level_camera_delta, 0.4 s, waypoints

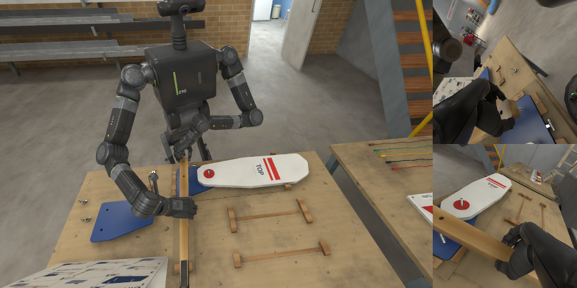R -132 758 392, -4 96 26, 99 0 16, 29, tips 15 24 124, 22 68 125, 4 67 126, -12 67 122, -28 65 109. L -167 754 654, 5 97 -26, 98 1 20, 21, tips 15 -21 124, 16 -69 126, 6 -45 63, -10 -43 56, -22 -42 51. Base. Camera 863, 0 70 71, 100 0 0

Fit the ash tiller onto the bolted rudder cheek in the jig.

R489500499501500501485t499540483i499478492m500488495r500495498l500497499 L490501499500500500485t505463486i505537483m500501501r500500500l501501500 B500500500
